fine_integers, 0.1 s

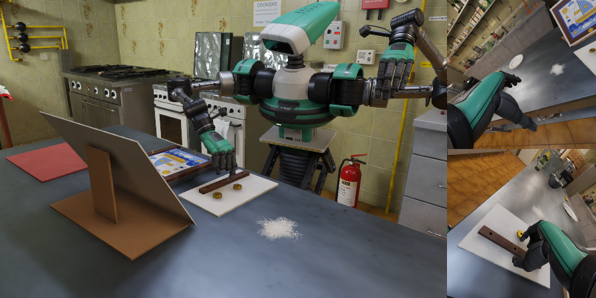R 520 -36 45, 0 5 -100, 24 97 5, 24, tips 15 19 124, 15 74 125, 7 43 74, -10 40 66, -21 40 59. L 379 366 307, 16 0 -99, -99 0 -16, 96, tips 15 12 123, 21 -106 124, 4 -106 125, -13 -107 122, -28 -104 102. Base. Camera 1333 482 468, -79 -51 -34, -54 84 -1
52018,-3633,4469,-3816,-31143,-742,2401,1471,1949,12425,1543,7396,12526,659,4304,7373,-977,3993,6589,-2104,3962,5911,37899,36571,30711,-21426,21335,-1671,9600,1504,1199,12309,2110,-10567,12423,396,-10620,12530,-1255,-10690,12154,-2813,-10439,10221,0,0,0

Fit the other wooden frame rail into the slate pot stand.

51990,-3712,3933,-3820,-31151,-749,2399,1486,2024,12423,1543,7390,12524,580,4318,7331,-981,3984,6579,-2080,3963,5924,37912,36580,30697,-21430,21336,-1670,9600,1504,1198,12309,2110,-10566,12423,396,-10620,12530,-1255,-10690,12154,-2813,-10439,10221,4,8,0
